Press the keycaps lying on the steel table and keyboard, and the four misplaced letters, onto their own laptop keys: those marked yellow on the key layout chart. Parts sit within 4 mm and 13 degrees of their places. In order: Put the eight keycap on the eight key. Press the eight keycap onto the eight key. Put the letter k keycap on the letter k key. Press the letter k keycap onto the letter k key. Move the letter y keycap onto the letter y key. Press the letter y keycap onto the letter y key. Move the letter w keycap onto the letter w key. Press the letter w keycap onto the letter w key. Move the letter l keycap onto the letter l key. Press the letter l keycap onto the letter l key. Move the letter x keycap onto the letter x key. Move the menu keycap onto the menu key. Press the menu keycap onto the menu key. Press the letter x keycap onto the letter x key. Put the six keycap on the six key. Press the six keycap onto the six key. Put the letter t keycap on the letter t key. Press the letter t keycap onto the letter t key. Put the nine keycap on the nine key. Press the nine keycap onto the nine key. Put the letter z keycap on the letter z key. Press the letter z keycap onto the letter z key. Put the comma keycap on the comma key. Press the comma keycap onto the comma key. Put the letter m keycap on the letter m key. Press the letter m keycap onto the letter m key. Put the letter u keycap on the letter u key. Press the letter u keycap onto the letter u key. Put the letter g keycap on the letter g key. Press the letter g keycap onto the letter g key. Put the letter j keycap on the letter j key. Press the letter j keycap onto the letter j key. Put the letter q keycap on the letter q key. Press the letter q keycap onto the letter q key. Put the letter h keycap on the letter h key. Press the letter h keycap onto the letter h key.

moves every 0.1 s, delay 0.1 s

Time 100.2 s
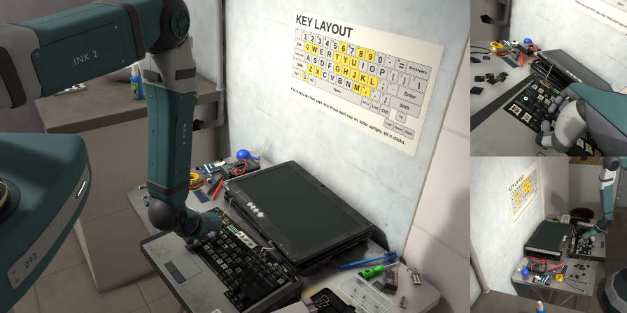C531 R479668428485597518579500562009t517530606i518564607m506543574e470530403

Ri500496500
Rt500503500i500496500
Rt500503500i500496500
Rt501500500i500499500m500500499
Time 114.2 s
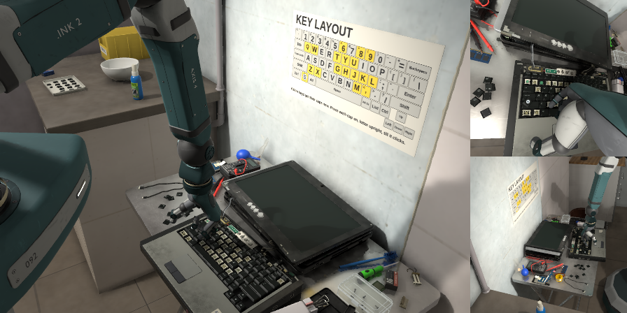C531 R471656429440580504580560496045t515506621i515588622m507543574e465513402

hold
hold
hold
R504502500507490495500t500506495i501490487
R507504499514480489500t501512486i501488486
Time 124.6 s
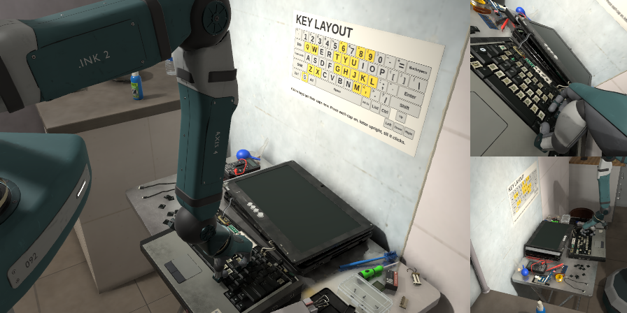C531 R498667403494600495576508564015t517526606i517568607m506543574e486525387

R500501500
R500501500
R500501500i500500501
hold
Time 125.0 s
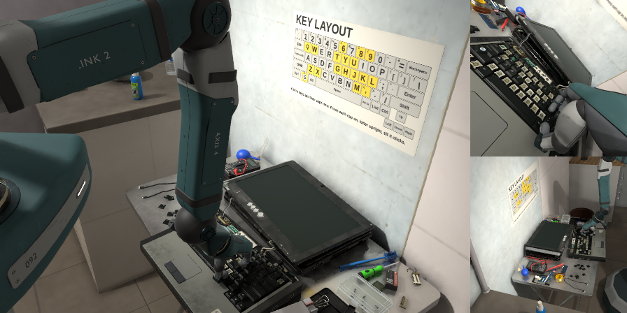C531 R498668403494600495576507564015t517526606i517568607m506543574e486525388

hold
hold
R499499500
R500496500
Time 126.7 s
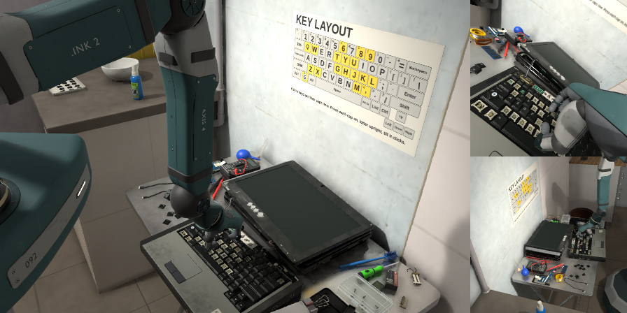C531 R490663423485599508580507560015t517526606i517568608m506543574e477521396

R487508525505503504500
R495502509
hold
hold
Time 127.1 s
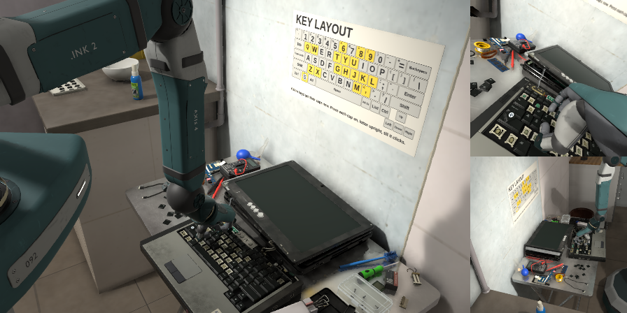C531 R486665432481597514582508557015t517526606i517568608m506543574e472525401

hold
hold
hold
R500503500
R500507500
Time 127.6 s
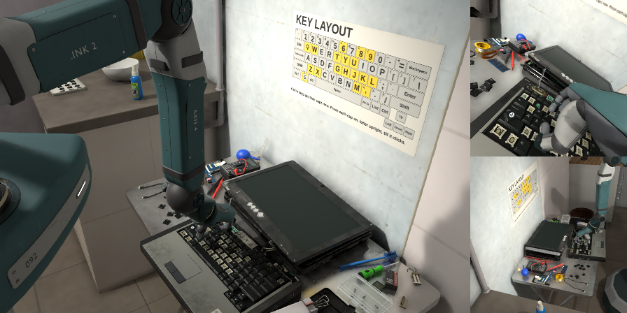C531 R486665432481597515582508557015t517526606i517568608m506543574e471525401

R500507500
R500505500
R499502499
R499501499i500500499
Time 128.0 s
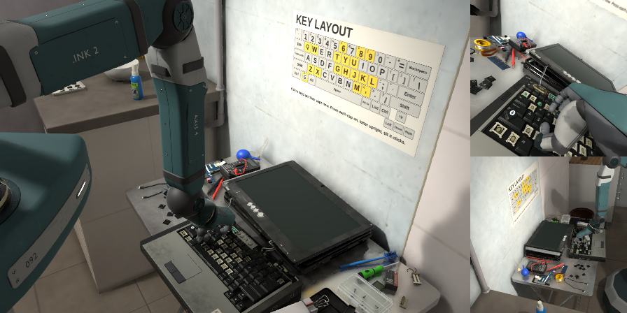C531 R486668432481597515582508557015t517526606i517568608m506543574e472527401

R499501499
R499500498
R498500498
Rt500500501
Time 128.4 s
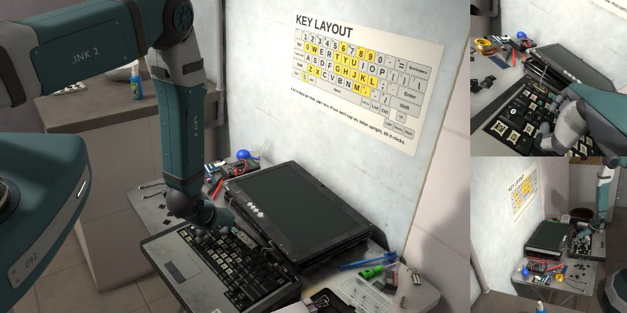C531 R485668432481597515582508557015t517526606i517568607m506543574e472527401

hold
Ri500498500
hold
Ri500497500
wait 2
Ri500497499
R500500499t500500499
Ri501496499
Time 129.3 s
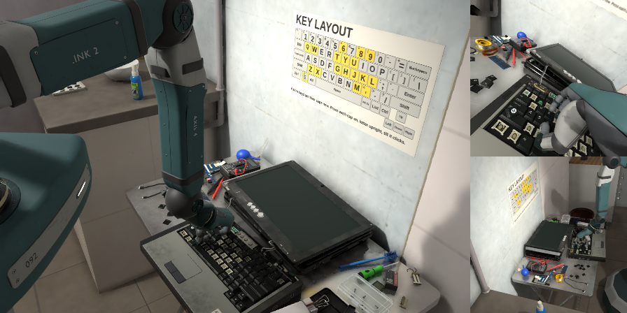C531 R485668432481597515582508557015t517526607i517569608m506543574e472527401

R500499499
R500498499
R500498499
hold
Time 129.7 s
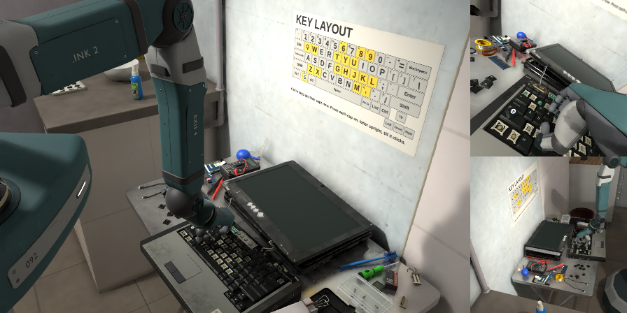C531 R485667432481597515582508557014t517526606i518567608m506543574e472527401

Ri500498499
hold
R499501500
R500501500
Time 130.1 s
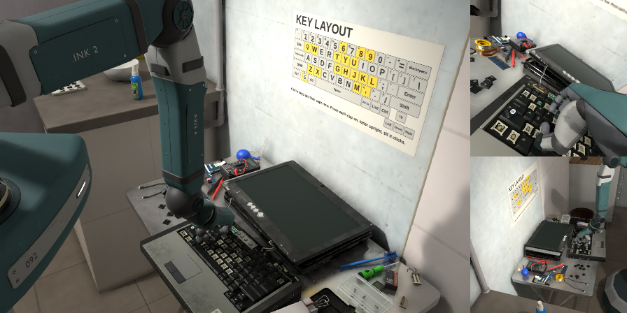C531 R485667432481597515582508557014t517526606i517567608m506543574e472527401

Ri500498499
R501500500
R502500501i500499499
R502496501
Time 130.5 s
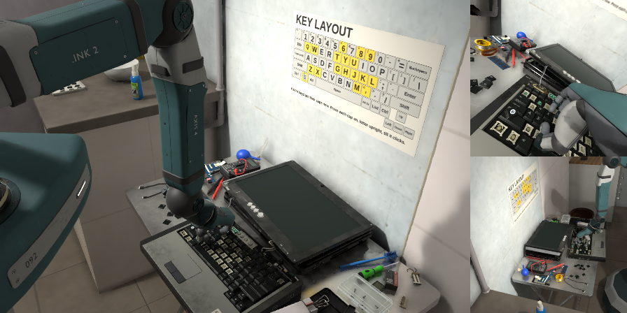C531 R486667432481597514582508557014t517526606i517566607m506543574e472527401

R501493501i499501500
R500494500i500501501
Ri500501501
Ri500501501
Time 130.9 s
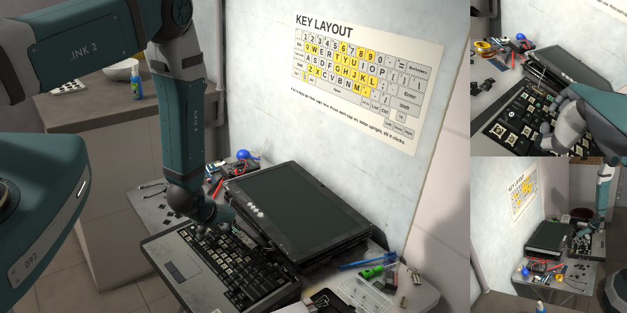C531 R486665432481597514582508557014t517526606i517567607m506543574e472525401

hold
hold
R503502501504501498500
R505504501507503496500
R504506500506502497500
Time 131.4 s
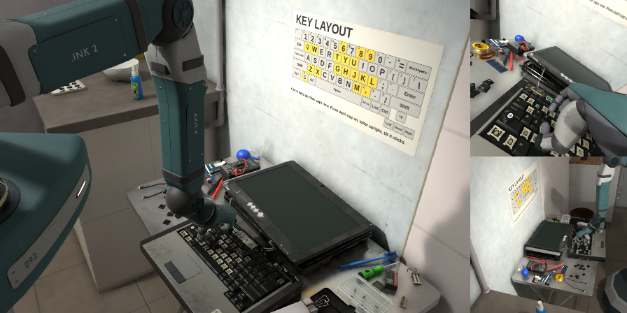C531 R487666433483597518583504556015t517526606i517568608m506543574e472526401

R501507500
R500504500
Rt500500501
hold
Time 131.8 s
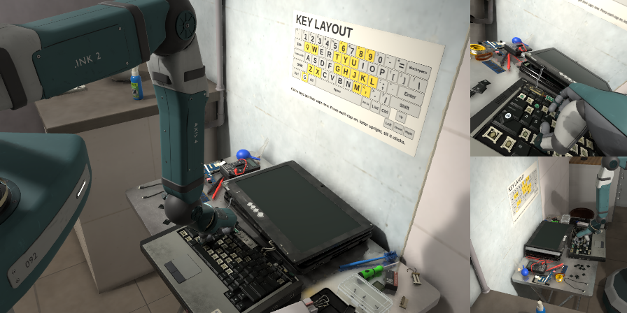C531 R488668433485596522583500555014t517526606i517568608m506543574e473530401

hold
Rt500505500i500495500
hold
Ri500495500
Ri501495500
Ri501495500
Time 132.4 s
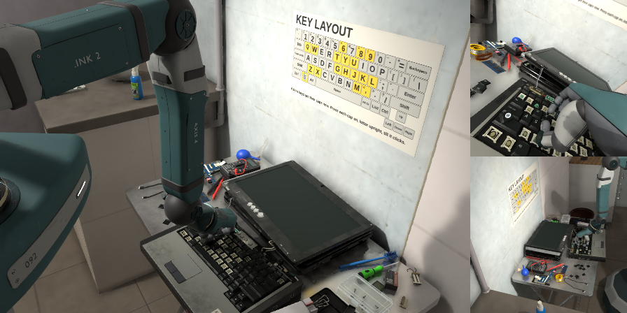C531 R488668433485596522583500555008t518530606i518563608m506543574e473530401

Rt500498500i501495500
Rt500496500i501494500
Rt500501500i500498499
Rm500500498
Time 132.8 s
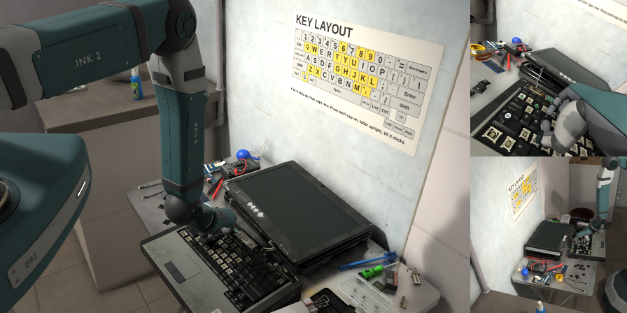C531 R488668433485596522583500555007t517529606i519558609m506543574e473530401

Rt500504500i500499498m500500497
hold
Rm500500497
hold
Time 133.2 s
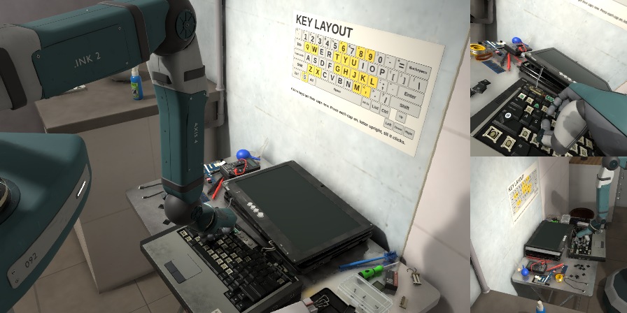C531 R488668433485596522583500555004t518531607i518558608m506543572e473530401

hold
hold
hold
hold
hold
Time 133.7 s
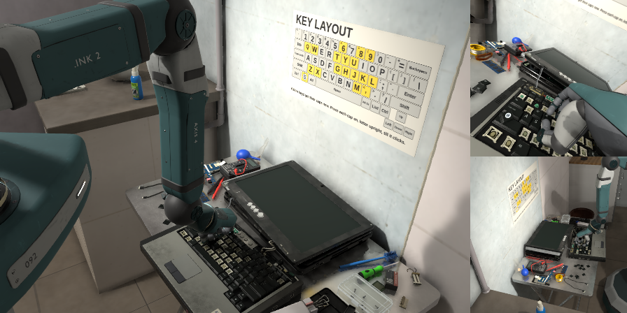C531 R488668433485596522583500555004t518532607i518559608m506543570e473530401

R500499500
R500496500
R500489500
R500480500
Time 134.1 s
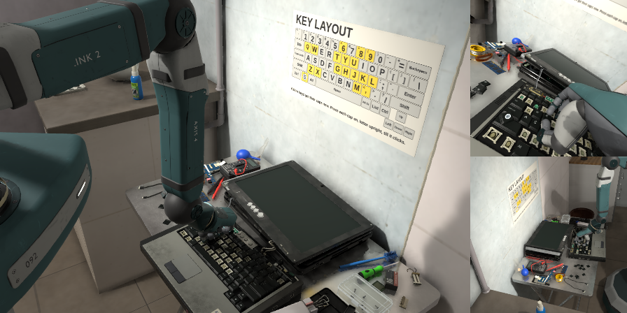C531 R488667433485596522583500555004t518532607i518558608m506543570e473529401

R501481500
R500491500
R500498500
hold
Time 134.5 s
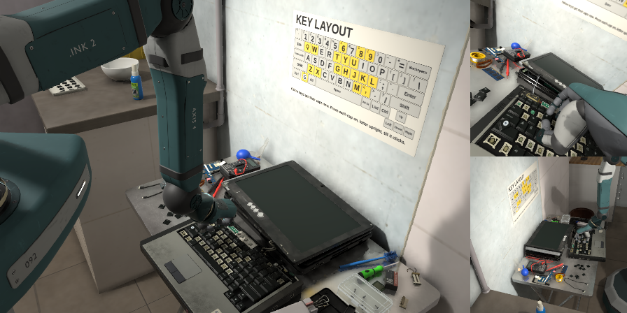C531 R488661433485596522583500555004t518532607i518558608m506543570e472523400

hold
R484508491501498499500
R470515484502496499500
R478511488501497499500
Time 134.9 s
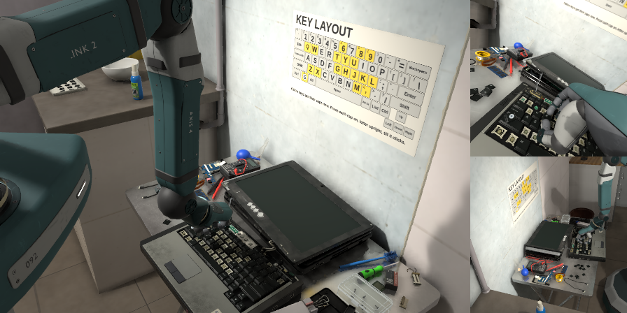C531 R483663430485596523582499557004t518532607i518558608m506543570e471524401

R492504496
hold
hold
hold
hold
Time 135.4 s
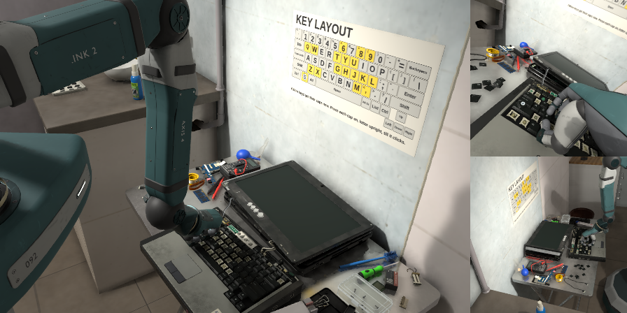C531 R479665428486596523581498559004t518532607i518558608m506543570e470528403

hold
R500504500
R499508501500499499500
R499508501
R500505500
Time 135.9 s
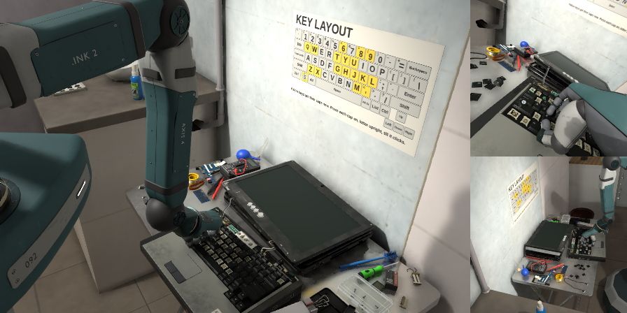C531 R479667428486596523581498559004t518532607i518558608m506543570e470530403

hold
hold
R500501500i500499500
Rt499500500i500499500
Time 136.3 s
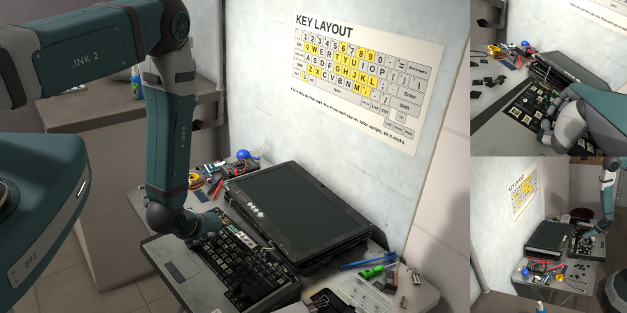C531 R479668429486596523580498559004t518532607i518558608m506543570e470531403

Rt500498500i500502500
Rt500495501i500504500
Rt500493501i499510500m500500501
Rt499491502i498510500m500500502
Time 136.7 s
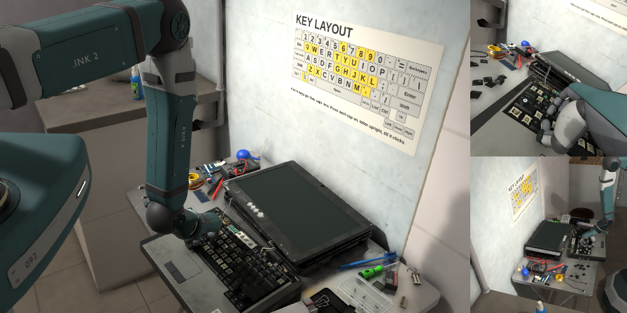C531 R479668429486596523580498559006t518531606i519560607m506543570e470531403

Rt499492501i498509500m500500503
Rt499494500i499506500m500500503
Rt499496499
Rm500500502
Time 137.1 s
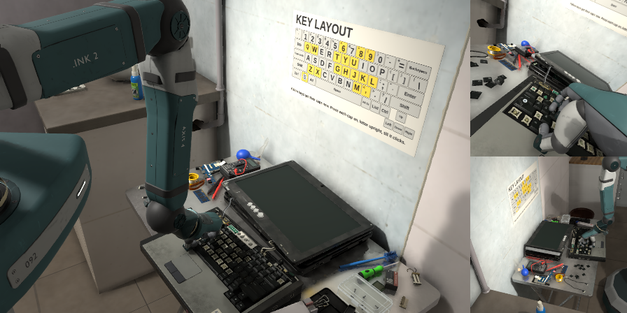C531 R479668429486596523580498559018t517523607i517570607m506543573e470531403

R500499499i499500500
R500496499t499500499i500499500
R497494497498501502500i500498500
R492494494496502505500t500503500i500497500
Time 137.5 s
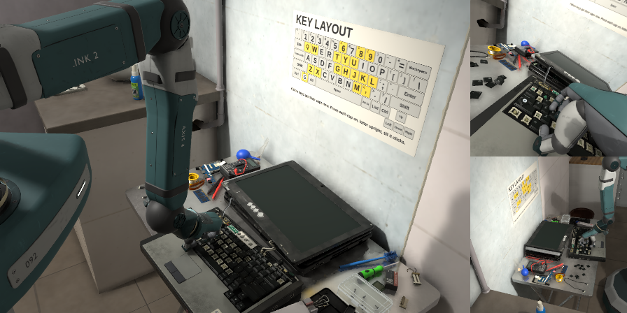C531 R479667428486596523580498559021t517521606i517571607m506543574e470530403

R492496494496502506500t500504500
Rt501504500i500498500
R499500499t501503500
Rt501501501
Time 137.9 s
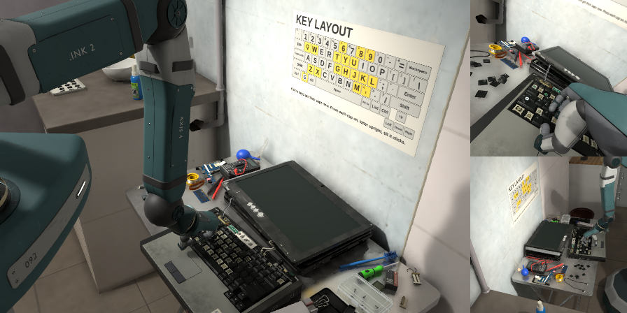C531 R476665426480596519582506557016t517525605i517569607m506543574e469526403

R500500500500500500500
R500500500t500500501
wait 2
R497502499
R495505498500499500500
R496505499
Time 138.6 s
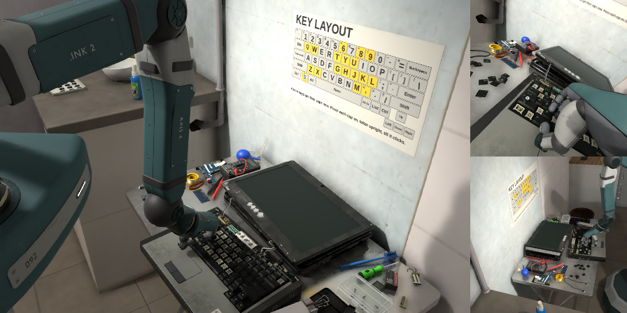C531 R476666426480596519582506557014t517526607i517568607m506543574e469527403

R498503500
hold
R500501500
Ri500500501
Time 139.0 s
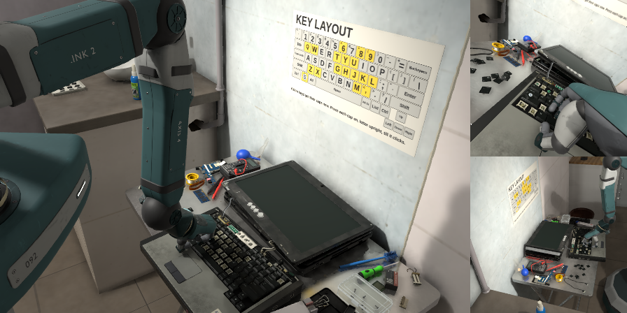C531 R475667426480596518581506558014t517526607i517568607m506543574e469528404

R500501500
Ri500500501
R500501500
hold
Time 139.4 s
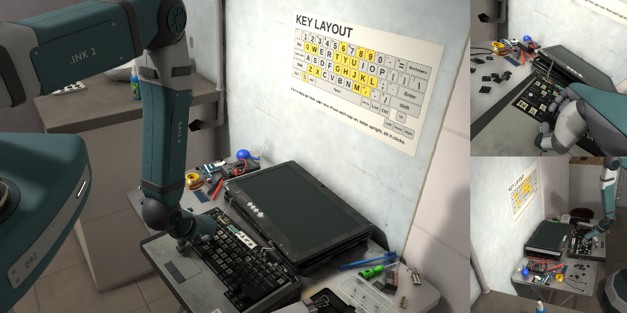C531 R475668426480596518581506558014t517526607i517568608m506543574e469529404

hold
R499498500
R500496500
R503495500500501500500
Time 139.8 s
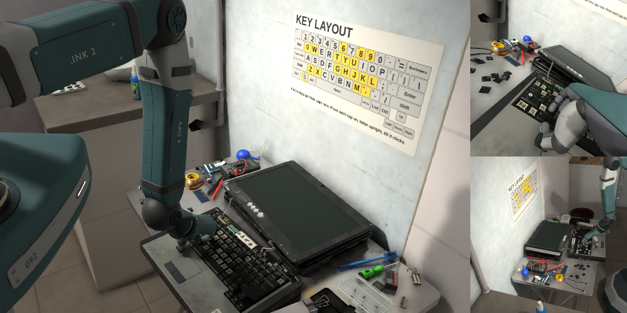C531 R475667426480596518581506558014t517526607i517568608m506543574e469528404

R505494501
hold
R501499500
hold
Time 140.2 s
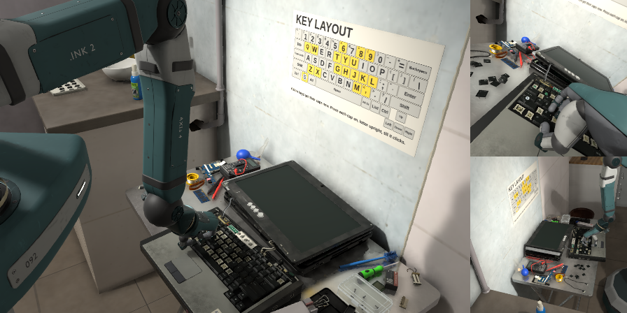C531 R476665426480596519582506557014t517526607i517568608m506543574e469526403

hold
hold
R499483500493494500500t499489502i499511501
R499468501486487500500t498485510i498520514
R498472501482483501500t497483513
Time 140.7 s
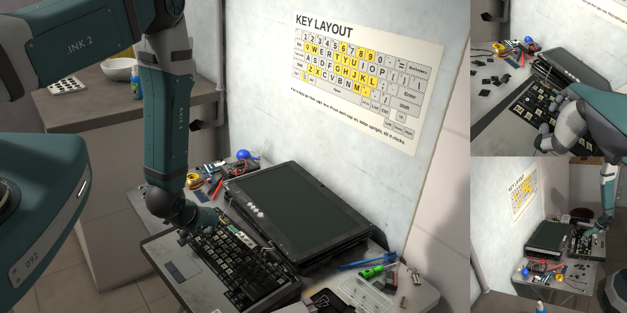C531 R476661426480597511578510562022t517521608i517573609m506543574e469522402

R498485501480480502500
R498494502480479503500
R498498502481478504500t499498502
R498500502482478504500
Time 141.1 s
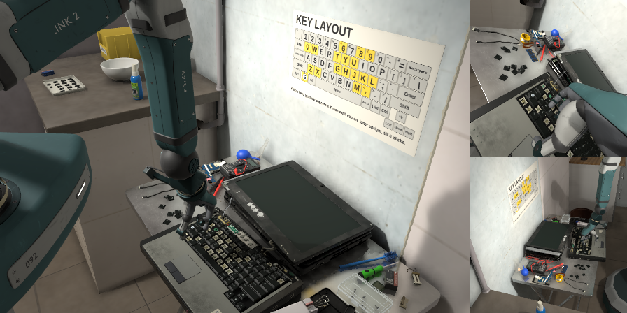C531 R475655425479595476557532576043t514508620i515588622m506543574e465509400

R498501502483477505500t501498501
R498503502483477507500
R498504502485479507500
R498502501491487505500
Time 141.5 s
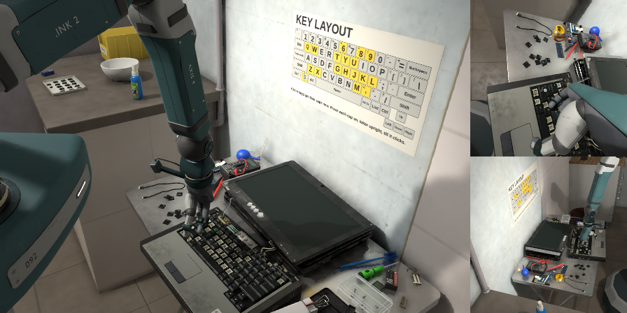C531 R475655425485583446525556579045t515506621i515588622m506543574e463512402

R500500500
hold
R500500499
Rt499500500
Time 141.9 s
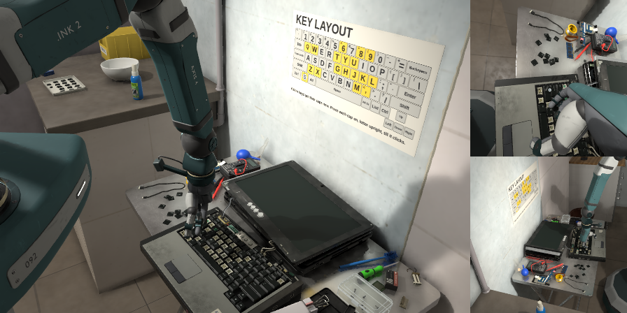C531 R475656424487580441518560578045t515506621i515588622m506543574e463515403

hold
hold
R500504500t499500500
R499508500
R499507499
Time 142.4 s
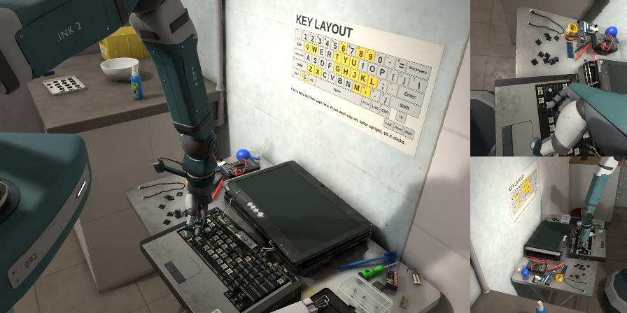C531 R474657424486580441518560578045t514506621i515588622m506543574e463515404

R500504499
R500502499
hold
hold
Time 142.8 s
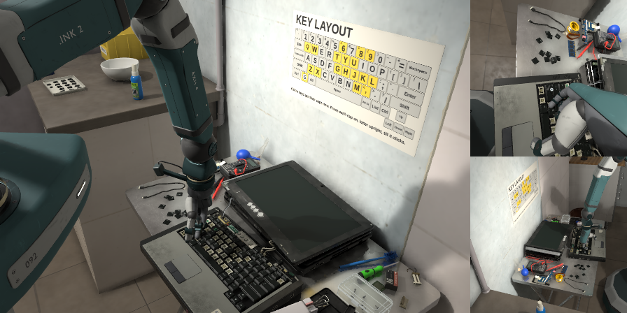C531 R474658424486580441518560578045t514506621i515588622m506543574e464517404

hold
hold
R501501499
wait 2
Ri500500499
hold
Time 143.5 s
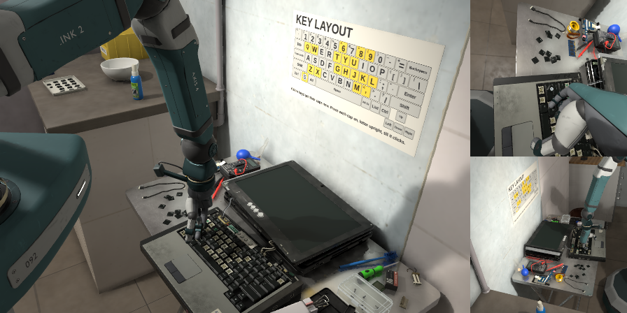C531 R474659424487580441518560578044t514506621i515588622m506543574e464517404

hold
hold
Ri500501500
R501499499
Rt501500500
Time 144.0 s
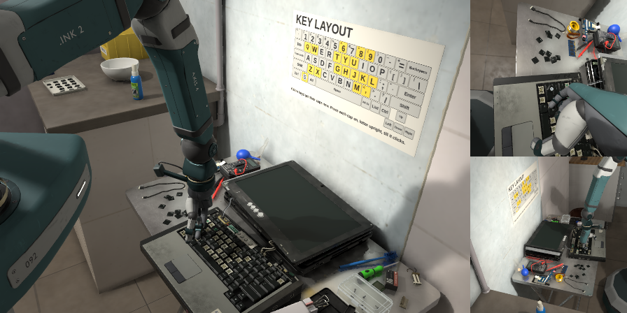C531 R474659424487580441518560578044t514506621i515587621m506543574e464517404

R501500499
Ri500500501
R501500499
hold
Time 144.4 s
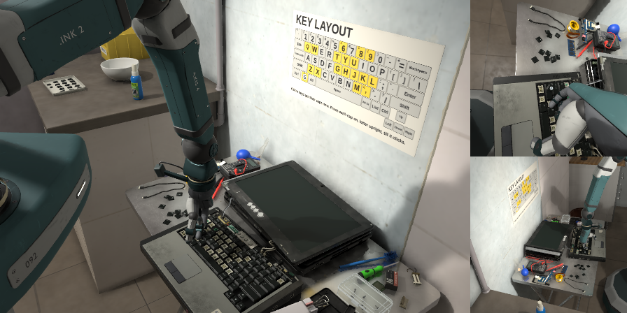C531 R475659424487580441518560578045t514506621i515588622m506543574e464517404

hold
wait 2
R499500500
R499499501
R499494501500503500500t499500500
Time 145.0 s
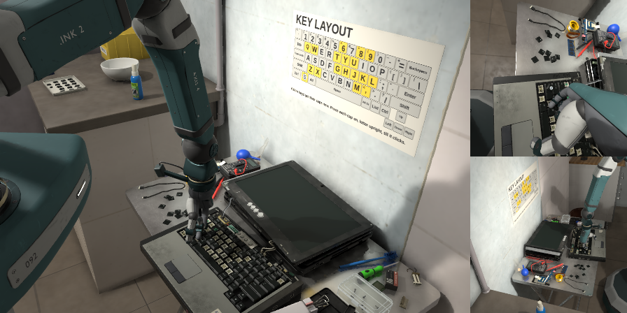C531 R475659424487580441518560578044t515506621i515588622m506543574e464517404

R500491501500507500500
R501493500500516500500
R501497499500524500500t501499500
R501499499500528500500
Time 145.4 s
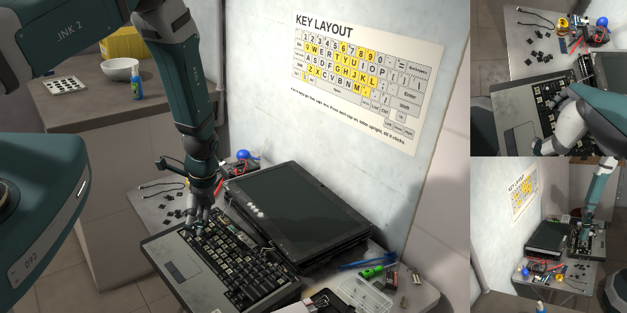C531 R475656424476580445531560573044t514506621i515588622m506543574e464515403

R501499499500530500500
R501499499500530500500t499500500
R501500498500529500500
R501500499500529500500
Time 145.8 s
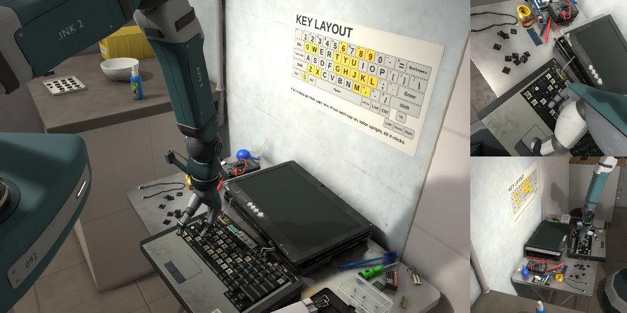C531 R474655424455580461560560552045t514506621i515588622m506543574e466514401

R500500499500529500500
R500500499500529500500
R500500499500529500500
R500500499500529500500
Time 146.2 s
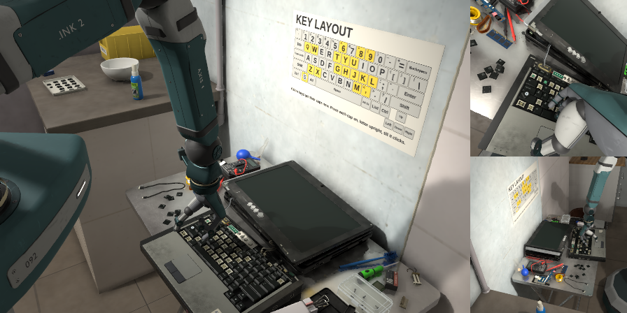C531 R474656425442580484577560521045t514506621i515588622m506543574e467513400

R500500499500527500500
R501500500500517500500
hold
R500500499
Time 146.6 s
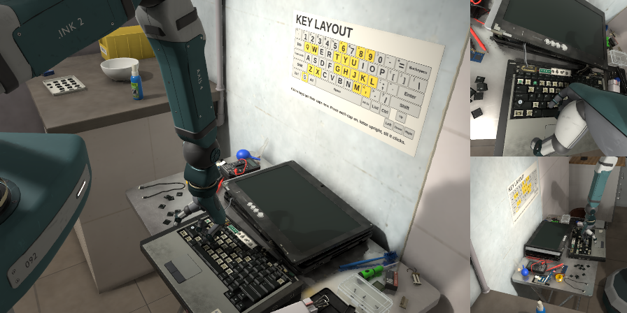C531 R474656425440580503580560496045t514506621i515588622m506543574e467512400

hold
hold
hold
R499504500
R499507500
